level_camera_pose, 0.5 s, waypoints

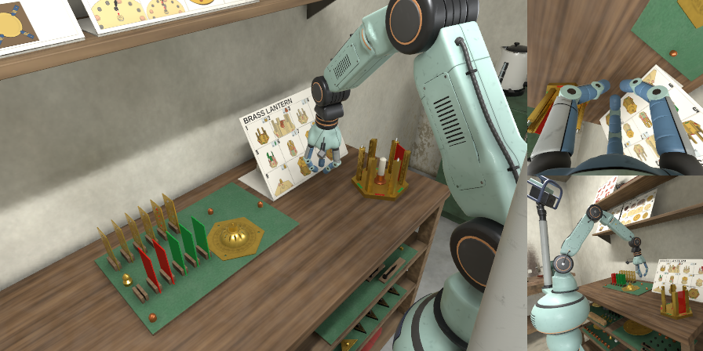R 140 596 889, -3 99 12, -73 -11 67, 18, tips 0 -17 147, 14 8 146, -14 8 147. Base. Camera 1587, -3 57 82, 100 5 0
R535649472497599512427489567018t500500500i500500500m500500500 B500500500

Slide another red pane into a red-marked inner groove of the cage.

R492649447496599510478489597018i499500500
